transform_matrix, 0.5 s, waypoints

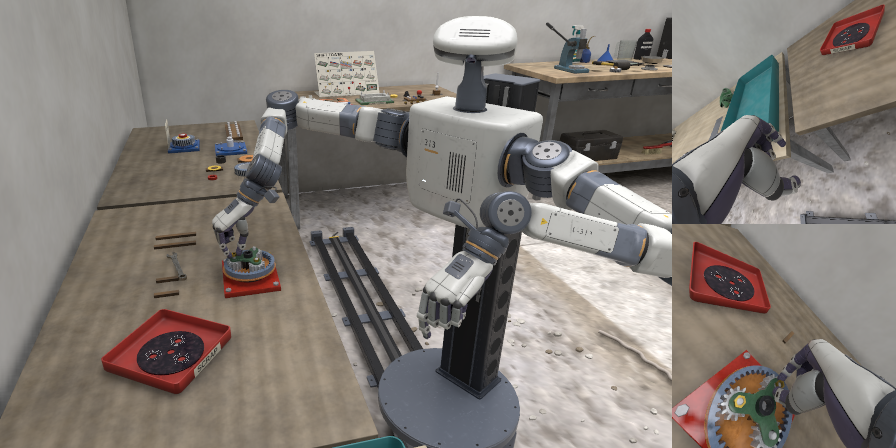R 545 -332 80, 0 0 -100, 97 -25 -1, 2, tips 15 34 124, 16 57 125, 7 45 63, -10 43 56, -22 42 51. L 494 276 163, 0 0 -100, -99 17 0, 32, tips 15 -14 124, 15 -79 126, 6 -43 74, -9 -40 66, -21 -39 60. Base. Camera 1109 682 705, -61 -67 -44, -74 67 -1
right matrix: 0.253 0.967 -0.005 0.545 0.967 -0.253 0.005 -0.332 0.004 -0.006 -1.000 0.080; gripper: 0.002; thumb: 0.015 0.034 0.124; index: 0.016 0.057 0.125; middle: 0.007 0.045 0.063; ring: -0.010 0.043 0.056; little: -0.022 0.042 0.051
left matrix: -0.172 -0.985 -0.001 0.494 -0.985 0.172 -0.001 0.276 0.001 0.001 -1.000 0.163; gripper: 0.032; thumb: 0.015 -0.014 0.124; index: 0.015 -0.079 0.126; middle: 0.006 -0.043 0.074; ring: -0.009 -0.040 0.066; little: -0.021 -0.039 0.060
base: 0.000 0.000 0.000

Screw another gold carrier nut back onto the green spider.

right matrix: 0.988 0.154 0.001 0.543 0.154 -0.988 0.002 -0.333 0.002 -0.002 -1.000 0.079; gripper: 0.000; thumb: 0.016 0.043 0.121; index: 0.017 0.049 0.123; little: -0.021 0.042 0.051
left matrix: -0.172 -0.985 -0.001 0.495 -0.985 0.172 -0.002 0.276 0.002 0.001 -1.000 0.163; thumb: 0.015 -0.014 0.125; ring: -0.010 -0.040 0.066
